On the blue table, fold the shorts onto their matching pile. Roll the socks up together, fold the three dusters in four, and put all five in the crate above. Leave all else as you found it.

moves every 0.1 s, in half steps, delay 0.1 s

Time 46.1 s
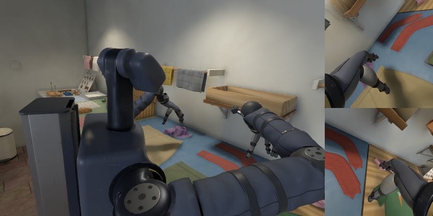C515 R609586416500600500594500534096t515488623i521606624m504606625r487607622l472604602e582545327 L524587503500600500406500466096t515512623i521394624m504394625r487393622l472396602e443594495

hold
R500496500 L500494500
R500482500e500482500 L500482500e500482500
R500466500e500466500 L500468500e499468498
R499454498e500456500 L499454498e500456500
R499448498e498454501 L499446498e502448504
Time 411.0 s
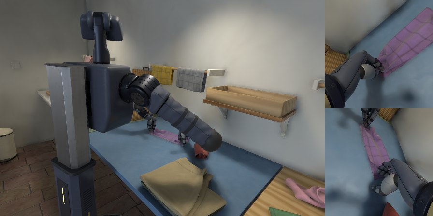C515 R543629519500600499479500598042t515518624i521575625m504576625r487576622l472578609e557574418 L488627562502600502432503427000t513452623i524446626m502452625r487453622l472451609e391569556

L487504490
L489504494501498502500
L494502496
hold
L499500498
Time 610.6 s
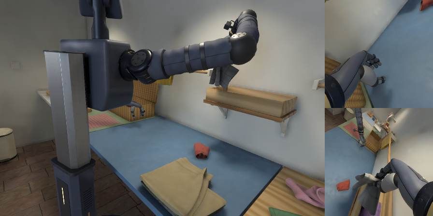C515 R579497486506599513443493582000t515533624i521547624m505547625r487547622l473549609e564485399 L462607577514599504405515471036t515479625i521427625m504428625r487427622l473425609e365520561

R585490497500502494500
R582498500
R577504502
R570514506498502496500
R562522509
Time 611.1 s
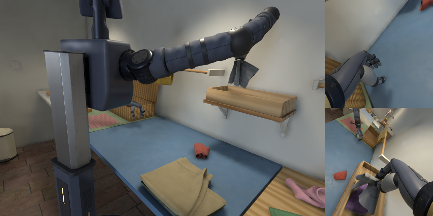C515 R604495485508599513444494582000t515533624i521547624m505547625r487547622l473549609e566479412 L462607577514599504405515471036t515479625i521427625m504428625r487427622l473425609e365520561

R551530509498500496500
R541534509498500496500
R532534508498500496500
R525532507498500496500
R519528505
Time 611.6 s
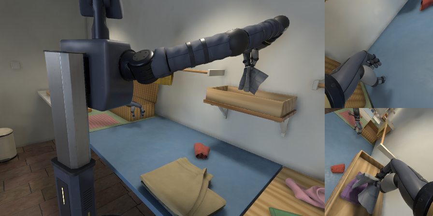C515 R616504488510599511444497583000t515533624i521547624m505547625r487547622l473549609e567480422 L462607577514599504405515471036t515479625i521427625m504428625r487427622l473425609e365520561

R515524505497502499500
R512518504
R508514503499500498500
R504508500
R502504499499500498500
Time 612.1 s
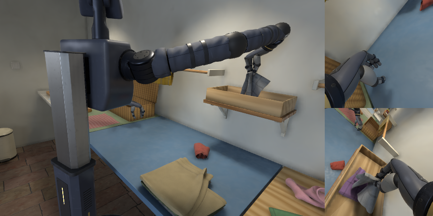C515 R620510489512599510444498583000t515533624i521547624m505547625r487547622l473549609e568481425 L462607577514599504405515471036t515479625i521427625m504428625r487427622l473425609e365520561

hold
hold
hold
hold
hold
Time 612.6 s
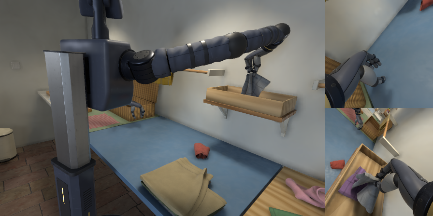C515 R620510489512599510444499583000t515533624i521547624m505547625r487547622l473549609e568481425 L462607577514599504405515471036t515479625i521427625m504428625r487427622l473425609e365520561

hold
hold
hold
hold
hold
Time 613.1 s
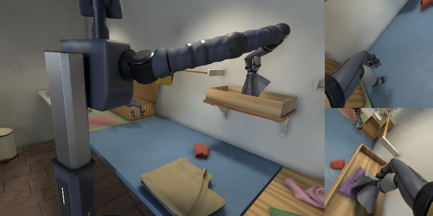C515 R620510489512599510444499583000t515533624i521547624m505547625r487547622l473549609e568481425 L462607577514599504405515471036t515479625i521427625m504428625r487427622l473425609e365520561

hold
hold
hold
hold
R500502500
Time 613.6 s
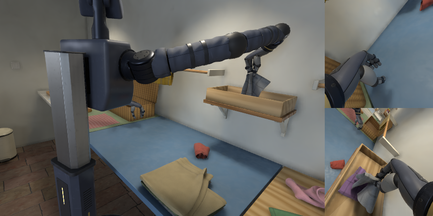C515 R620510489512599510444499583000t515533624i521547624m505547625r487547622l473549609e568481425 L462607577514599504405515471036t515479625i521427625m504428625r487427622l473425609e365520561

R499506498
R499512498
R502516499497500499500
R502520499
R499524503497500497500
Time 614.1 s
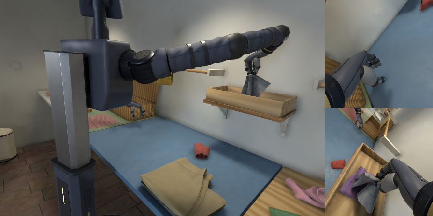C515 R620512488512599509444500583000t515533624i521547624m505547625r487547622l473549609e568482424 L462607577514599504405515471036t515479625i521427625m504428625r487427622l473425609e365520561

R495524509495500498500
R490522513495500498500
R486518519494500496500
R483514522492500497500e498492505
R481512523e499490507
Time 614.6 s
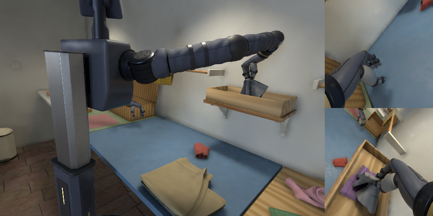C515 R618519491515599503444506583000t515533624i521547624m505547625r487547622l473549609e568483423 L462607577514599504405515471036t515479625i521427625m504428625r487427622l473425609e365520561

R481510523496500500500
R483510522496500500500
R483512522495500498500
R483514522
R483512522497500499500
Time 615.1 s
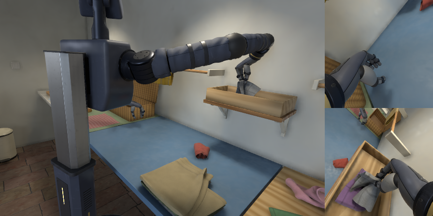C515 R614522497516599499444510582000t515533624i521547624m505547625r487547622l473549609e568482425 L462607577514599504405515471036t515479625i521427625m504428625r487427622l473425609e365520561

R483514522497500499500
R483516520496500500500
R486516519
R486518519
R487518516498500501500
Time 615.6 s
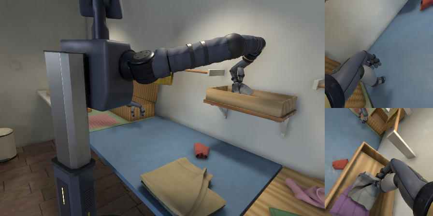C515 R609527503517599496444513582000t515533624i521547624m505547625r487547622l473549609e568483428 L462607577514599504405515471036t515479625i521427625m504428625r487427622l473425609e365520561

R490514513
R491512510
R493510509
R496508506
R497504503t503530487
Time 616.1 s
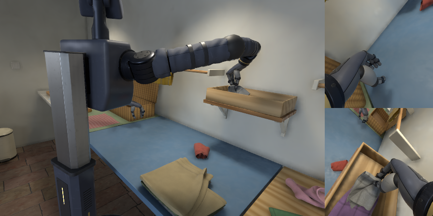C515 R607531506516599495444514582000t515533624i521547624m505547625r487547622l473549609e568483429 L462607577514599504405515471036t515479625i521427625m504428625r487427622l473425609e365520561

R498502501498500501500
hold
hold
hold
hold
hold
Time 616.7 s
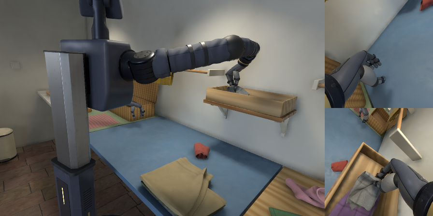C515 R606531507516599494444514582000t515533624i521547624m505547625r487547622l473549609e568484429 L462607577514599504405515471036t515479625i521427625m504428625r487427622l473425609e365520561

R502496499500502500500
R503490497498504501500
R503484492497506503500
R504480490498508505500
R507474486497512508500
R509470485495514509500
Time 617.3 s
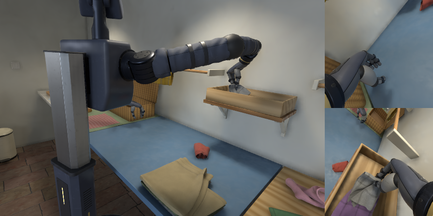C515 R607527505513599492449514585000t515533624i521547624m505547625r487547622l473549609e568482430 L462607577514599504405515471036t515479625i521427625m504428625r487427622l473425609e365520561

R509468485494516511500
R508468484495518513500
R508470484495518513500
R506472484495520515500
R505476487498520516500
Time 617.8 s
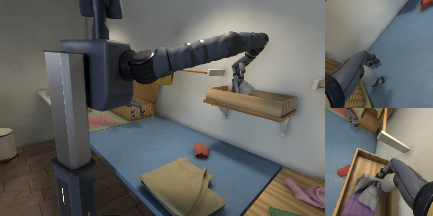C515 R609519500499599486462513591000t515533624i521547624m505547625r487547622l473549609e567480433 L462607577514599504405515471036t515479625i521427625m504428625r487427622l473425609e365520561

R505478487497520514500
R504480488495522515500
R502482488495522515500
R502484490498520516500
R502484490498520516500
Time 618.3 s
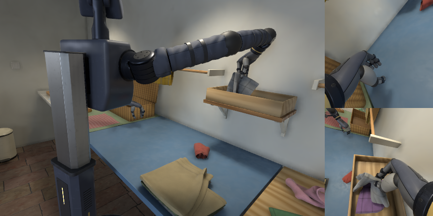C515 R610513497481597485479511597000t515533624i521547624m505547625r487547622l473549609e567479434 L462607577514599504405515471036t515479625i521427625m504428625r487427622l473425609e365520561

R504486490500520515500
R504488490501520517500
R502490490500518515500
R501490493499516513500
R501490493500514511500
